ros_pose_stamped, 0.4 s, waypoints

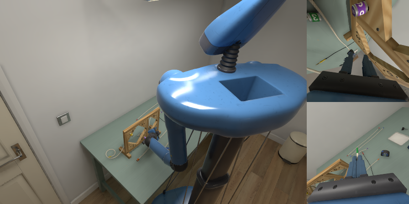R 460 -56 379, 82 22 -53, 12 -97 -22, 4. L 422 158 136, 77 -47 -42, 60 31 74, 30. Base. Camera -560 529 1215, 76 -26 -60, -30 -95 4
right_pose: {position: {x: 0.4602, y: -0.0556, z: 0.3787}, orientation: {x: -0.874, y: 0.000, z: -0.468, w: 0.127}}
right_gripper: {position: 0.0041}
left_pose: {position: {x: 0.4221, y: 0.1580, z: 0.1361}, orientation: {x: 0.578, y: 0.615, z: 0.110, w: 0.525}}
left_gripper: {position: 0.0301}
base: {forward: 0.0000, left: 0.0000, turn_left: 0.000}

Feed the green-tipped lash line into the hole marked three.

right_pose: {position: {x: 0.5262, y: -0.1229, z: 0.4210}, orientation: {x: -0.903, y: 0.080, z: -0.421, w: 0.037}}
right_gripper: {position: 0.0000}
left_pose: {position: {x: 0.4225, y: 0.1579, z: 0.1360}, orientation: {x: 0.578, y: 0.615, z: 0.109, w: 0.525}}
base: {forward: 0.0000, left: -0.0001, turn_left: -0.001}
